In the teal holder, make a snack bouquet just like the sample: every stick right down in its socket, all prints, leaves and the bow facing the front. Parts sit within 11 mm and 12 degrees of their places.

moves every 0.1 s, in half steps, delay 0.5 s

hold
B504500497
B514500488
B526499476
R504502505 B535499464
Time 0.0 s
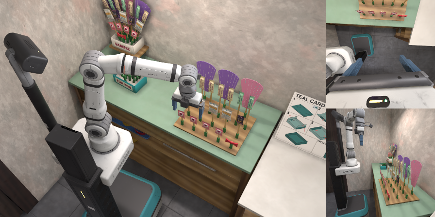C551 R509775472500600500590500456110e417709484

B540499457
B539499453
B532499456
R501500498 B521499465
hold
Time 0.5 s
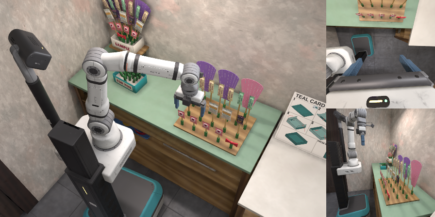C551 R513775475500600500589500454110e420709489

hold
R500500500
hold
hold
hold
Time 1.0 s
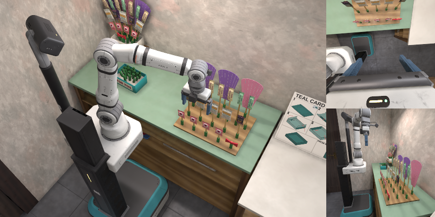C551 R519775478500600500584500445110e429709501

hold
hold
hold
R508510502500506500460 B500500500
R517522503500514500460
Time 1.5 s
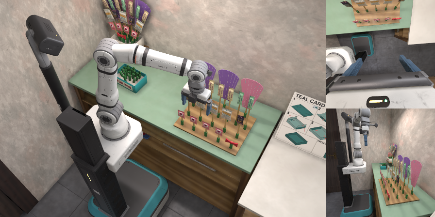C551 R519775478500600500584500445110e429709502

R527540504500524500460
R535550507500532500460
R539556509500536500460
R542556508500536500460
R542558508500536500460
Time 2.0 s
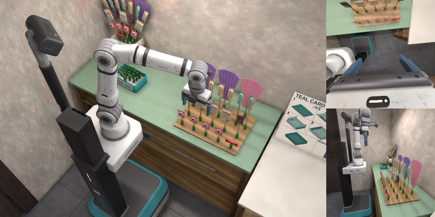C551 R520776478500600500582500443109e430709502

R542558508500536500464
R542558508501536498500
R542558508501538498500
R540558507500538500500
R542558508500536500500
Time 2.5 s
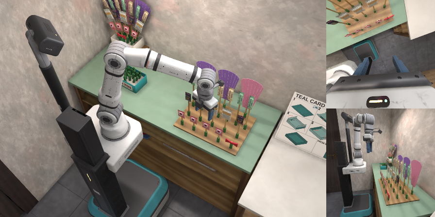C551 R529790480500600500562500421065e439711500

R542558508500536500500
R542558508501536498500
R540558507501536498500
R540558507500536500500
R542558508498536499500
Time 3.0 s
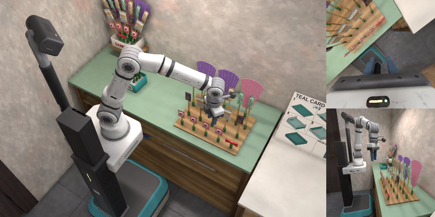C551 R540805482500600500532500405033e452716498

R541558510498536499500
R541558510501538498500
R542560508501538498500
R542560508501536498500
R538560510500536500500
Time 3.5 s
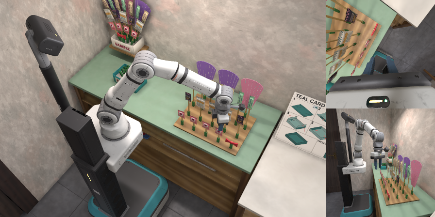C551 R551821484500600501499501400033e466723497

R535560511500536500500
R532560512500532500500
R523548511501526498500
R514534508501518498500
R504516505
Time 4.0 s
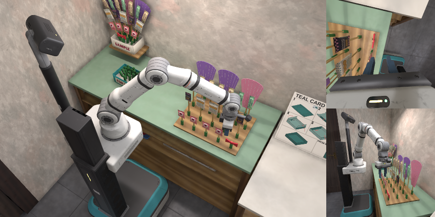C551 R562836486500600501466501406033e479733497

R501506503500502500500
hold
hold
R504510500
R508524502
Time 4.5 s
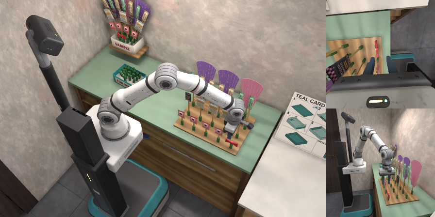C551 R568849489500600501445501416033e488742497

R513542505
R518552506
R519558507
R518558506
R511558504498502499500
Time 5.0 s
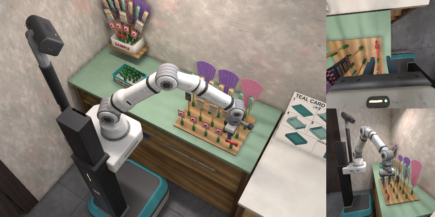C551 R568850489500600501445501417033e489743497

R503558502
R500548500
R500534500
R500518500
hold
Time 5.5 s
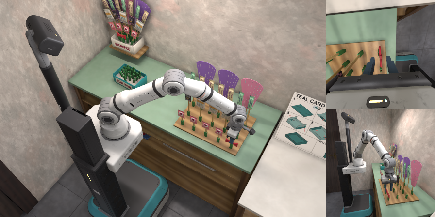C551 R573864491500600501445501417033e496752497

hold
R498498499500500500475
hold
hold
R500500500
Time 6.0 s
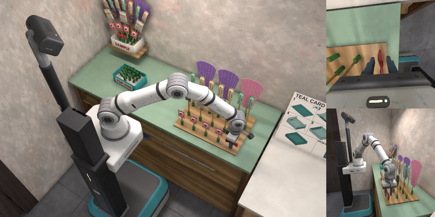C551 R573874491501600500444500417033e499758497

hold
hold
hold
R500500500500500500496
hold
hold
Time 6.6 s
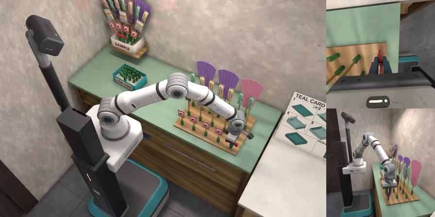C551 R573874491501600500444500417011e499758497

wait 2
R500486500
R500470500
R498454499
R499448497
R499450490500498500500
R495456481
R485462470499496502500
R472466465499496502500
R450472475497496501500
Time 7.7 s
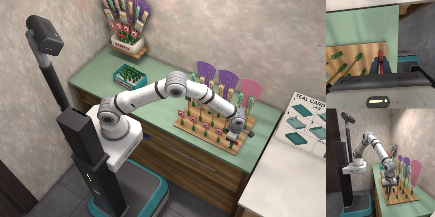C551 R573868491501600500444501417011e497755498

R430476494497498501500
R412480520
R403484539499500502500
R403486552499502502500
R403486559499504502500
